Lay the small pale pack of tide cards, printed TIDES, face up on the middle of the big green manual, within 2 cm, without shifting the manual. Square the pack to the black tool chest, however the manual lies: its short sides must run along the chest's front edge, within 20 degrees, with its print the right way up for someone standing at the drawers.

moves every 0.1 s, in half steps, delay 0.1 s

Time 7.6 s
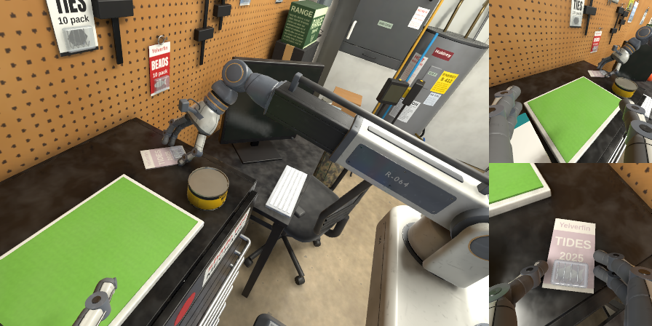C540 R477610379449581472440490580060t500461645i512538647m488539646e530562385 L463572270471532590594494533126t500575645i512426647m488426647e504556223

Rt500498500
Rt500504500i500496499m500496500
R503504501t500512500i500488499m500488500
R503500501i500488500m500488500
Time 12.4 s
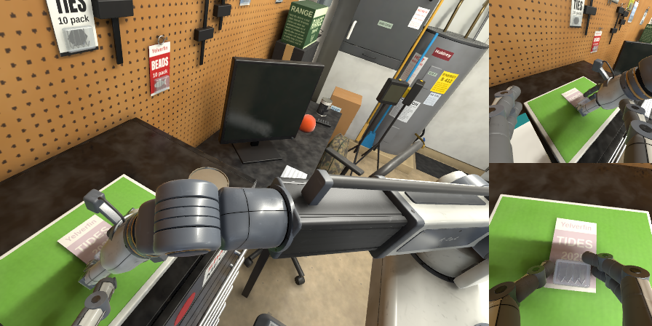C540 R466605304448581526533490594042t500470645i512523644m488536647e521558296 L462572270471532590594494533126t500575645i512426647m488426647e504556223

R504488503t500477501i500528502m500515500
R514472504t500477501i500524501m500518500
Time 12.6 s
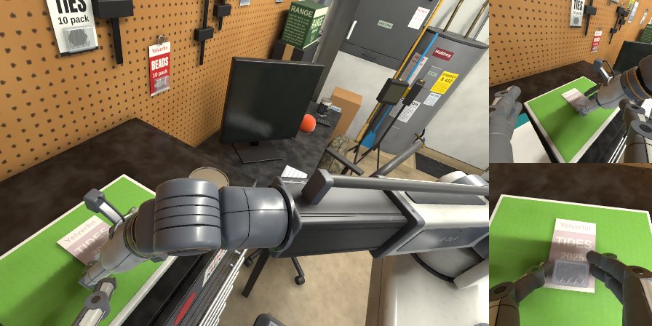C540 R466605304448581526533491594053t500465645i512533647m488537647e521558296 L462572270471532590594494533126t500575645i512426647m488426647e504556223

R531454506t500485500
R557438507m500506499
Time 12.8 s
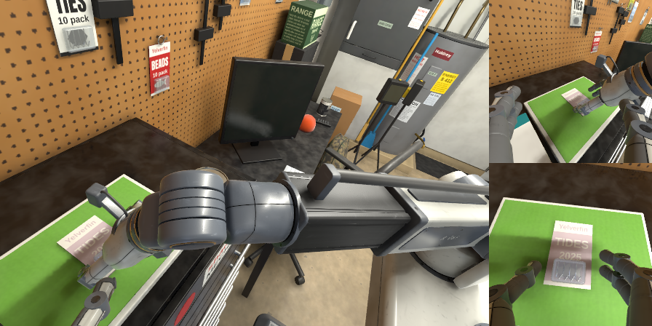C540 R469600305448581526533491594086t500448646i512551647m488551647e524553296 L462572270471532590594494533126t500575645i512426647m488426647e504556223

R578430511
R586430514
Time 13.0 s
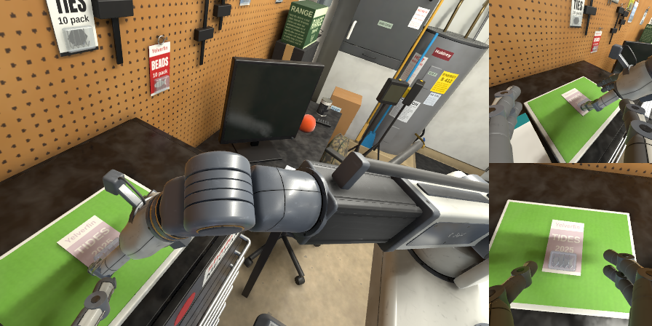C540 R474594305448581526533491594089t500446646i512552647m488553647e528551297 L462572270471532590594494533126t500575645i512426647m488426647e504556223

R580440512
R551464508
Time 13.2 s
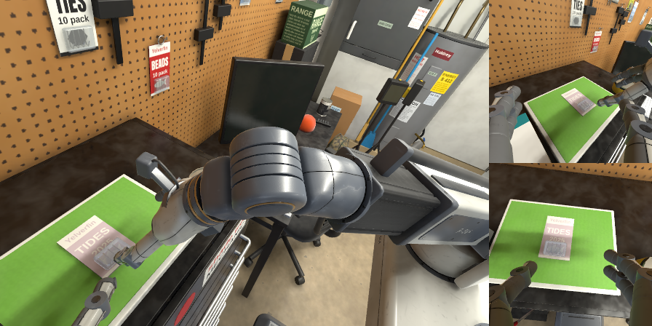C540 R485585307448581526533491594089t500446646i512552647m488553646e540543299 L462572270471532590594494533126t500575645i512426647m488426647e504556223

R518488504
hold
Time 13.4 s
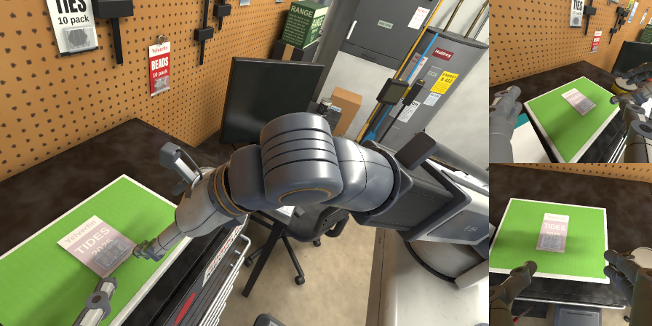C540 R488584308448581526533491594089t500446646i512552647m488553646e542542299 L463572270471532590594494533126t500575645i512426647m488426647e504556223

R500498500
hold
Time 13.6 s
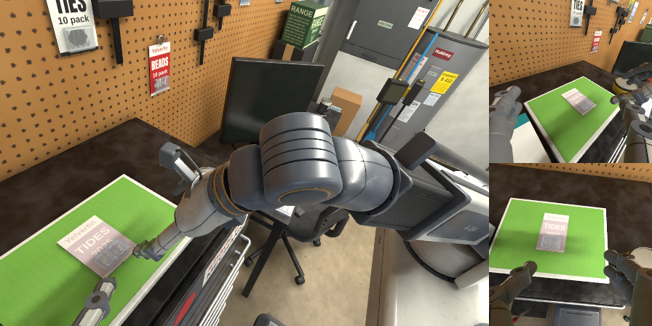C540 R487584307448581526533491594089t500446646i512552647m488553646e542542299 L462572270471532590594494533126t500575645i512426647m488426647e504556223

hold
hold
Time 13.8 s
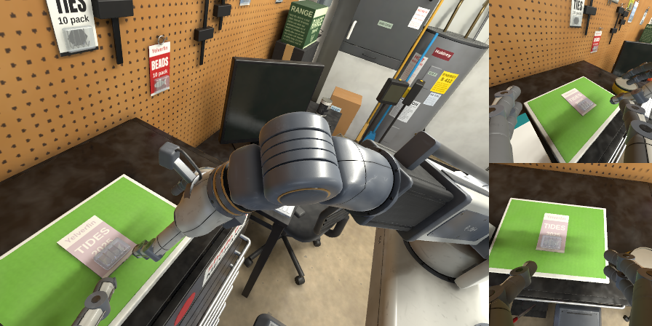C540 R487584307448581526533491594089t500446646i512552647m488553646e542542299 L462572270471532590594494533126t500575645i512426647m488426647e504556223

hold
hold
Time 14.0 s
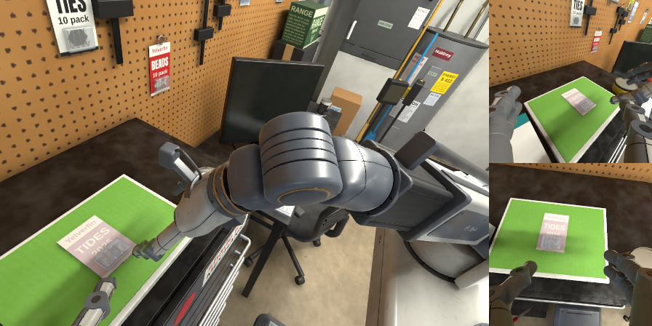C540 R487584307448581526533491594089t500446646i512552647m488553646e542542299 L462572270471532590594494533126t500575645i512426647m488426647e504556223

R503498501
hold
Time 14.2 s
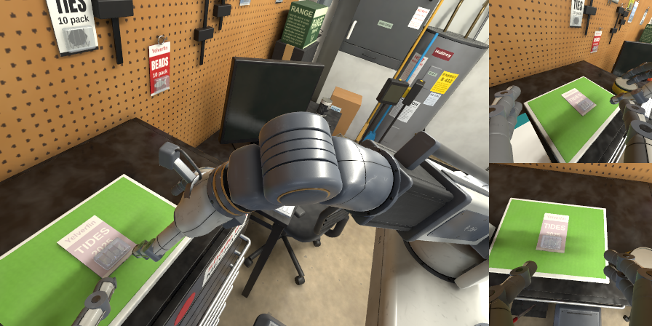C540 R487584307448581526533491594089t500446646i512552647m488553646e542542299 L462572270471532590594494533126t500575645i512426647m488426647e504556223

hold
hold
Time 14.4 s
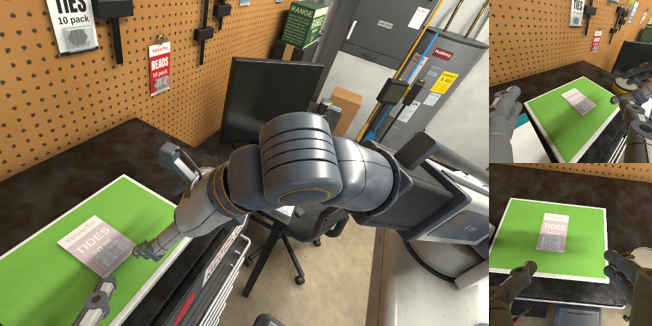C540 R487584307448581526533491594089t500446646i512552647m488553646e542542299 L462572270471532590594494533126t500575645i512426647m488426647e504556223

done
